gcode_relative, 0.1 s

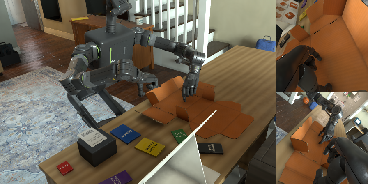R 569 -216 154, 1 20 -98, 3 98 21, 25, tips 16 19 106, 16 75 108, 6 43 74, -10 40 66, -21 39 60. L 606 62 15, 1 2 -100, -25 97 1, 45, tips 15 -6 121, 15 -88 122, 6 -44 74, -10 -40 66, -22 -39 59. Base. Camera 1282 -980 728, -63 61 -48, 72 69 -6

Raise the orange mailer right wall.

T1 G91 G1 X0.6 Y-7.7 Z-5.2 A1.4 B-0.2 C0.0 S25.5
T2 G91 G1 X0.0 Y0.0 Z0.0 A0.0 B0.0 C0.0 S52.2
